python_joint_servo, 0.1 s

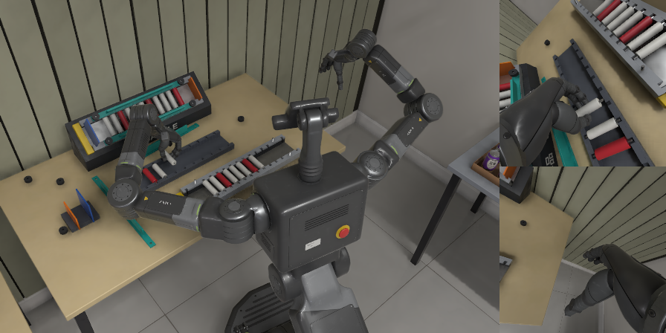R joints 120 71 -71 105 -94 94 -148, 474 -367 267, 0 0 -100, 100 0 0, 96, tips 15 -12 123, 21 106 124, 4 106 125, -13 107 122, -28 104 102. L joints 89 49 -67 84 99 -87 -43, 540 252 66, -5 21 -98, -22 95 21, 14, tips 15 -33 124, 24 -62 125, 6 -62 125, -10 -40 60, -21 -39 54. Torso joints 186. Base. Camera -657 584 1260, 61 -34 -71, -46 -89 3
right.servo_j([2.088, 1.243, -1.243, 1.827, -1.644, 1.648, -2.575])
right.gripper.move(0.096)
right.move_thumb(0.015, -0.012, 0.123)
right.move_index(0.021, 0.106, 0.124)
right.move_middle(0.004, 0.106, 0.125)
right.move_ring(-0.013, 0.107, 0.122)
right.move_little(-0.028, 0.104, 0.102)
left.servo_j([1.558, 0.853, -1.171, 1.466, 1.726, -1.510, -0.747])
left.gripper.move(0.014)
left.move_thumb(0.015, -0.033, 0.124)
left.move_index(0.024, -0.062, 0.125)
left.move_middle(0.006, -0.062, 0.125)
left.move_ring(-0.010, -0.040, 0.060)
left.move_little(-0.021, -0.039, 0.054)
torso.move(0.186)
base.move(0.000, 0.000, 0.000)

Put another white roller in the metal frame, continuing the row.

right.servo_j([2.090, 1.243, -1.242, 1.826, -1.643, 1.649, -2.575])
left.servo_j([1.632, 0.831, -1.186, 1.470, 1.756, -1.553, -0.704])
left.gripper.move(0.000)
left.move_thumb(0.016, -0.048, 0.119)
left.move_index(0.023, -0.055, 0.122)
left.move_middle(0.006, -0.055, 0.122)
left.move_ring(-0.010, -0.041, 0.058)
left.move_little(-0.021, -0.039, 0.053)
